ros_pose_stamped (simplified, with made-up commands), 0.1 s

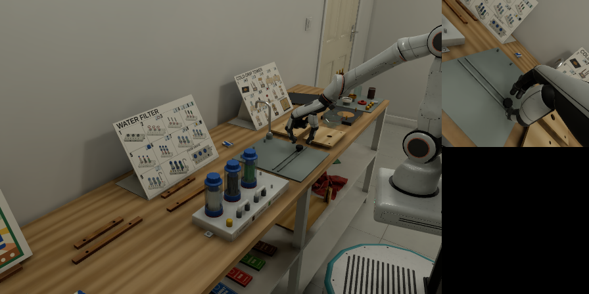R 516 -134 847, 0 0 -100, 100 2 0, 40, tips 21 36 177, 34 97 178, 8 97 178, -14 57 94, -30 55 85. Base. Camera 288 1327 1517, 35 -83 -44, -92 -39 0
pose: {position: {x: 0.5164, y: -0.1340, z: 0.8465}, orientation: {x: 0.700, y: 0.714, z: -0.001, w: 0.001}}
gripper: {position: 0.0396}
thumb: {thumb_x: 0.0209, thumb_y: 0.0359, thumb_z: 0.1769}
index: {index_x: 0.0337, index_y: 0.0968, index_z: 0.1781}
middle: {middle_x: 0.0085, middle_y: 0.0968, middle_z: 0.1777}
ring: {ring_x: -0.0138, ring_y: 0.0567, ring_z: 0.0941}
little: {little_x: -0.0300, little_y: 0.0552, little_z: 0.0848}
base: {forward: 0.0000, left: 0.0000, turn_left: 0.000}

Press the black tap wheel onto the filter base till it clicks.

pose: {position: {x: 0.5171, y: -0.1330, z: 0.8460}, orientation: {x: 0.700, y: 0.714, z: -0.001, w: 0.001}}
gripper: {position: 0.0394}
thumb: {thumb_x: 0.0211, thumb_y: 0.0365, thumb_z: 0.1769}
index: {index_x: 0.0337, index_y: 0.0964, index_z: 0.1781}
middle: {middle_x: 0.0084, middle_y: 0.0966, middle_z: 0.1776}
ring: {ring_x: -0.0139, ring_y: 0.0568, ring_z: 0.0934}
little: {little_x: -0.0304, little_y: 0.0560, little_z: 0.0842}
